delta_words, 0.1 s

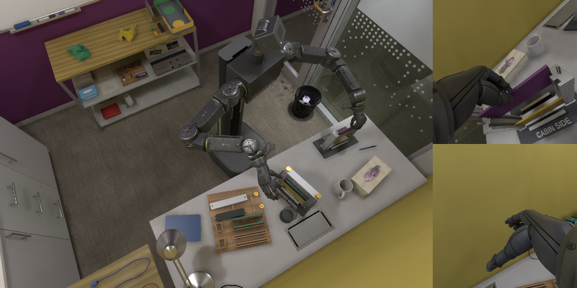R 237 995 283, 75 53 -40, -30 -26 -92, 81, tips 13 -10 103, 18 89 104, 3 90 105, -11 90 102, -24 88 86. L 783 1302 735, 0 100 0, -48 0 88, 1, tips 13 -32 105, 21 -45 106, 6 -46 105, -8 -36 47, -17 -33 45. Base. Camera 2291, -2 90 43, 100 2 0

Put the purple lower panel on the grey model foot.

R right 0 tipaway 0 L down 52 away 1 close 1t502485495i497508497m499507496r500501500l500499500 B500500500
